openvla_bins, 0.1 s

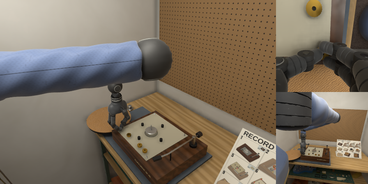R -105 202 1084, 5 88 47, -85 28 -44, 0, tips 0 -10 172, 15 4 175, -15 13 178. Base. Camera 796, -5 -88 -47

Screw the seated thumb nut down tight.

129 127 127 128 122 125 0 128 128 128 128 128 128 128 128 128 128 128 128
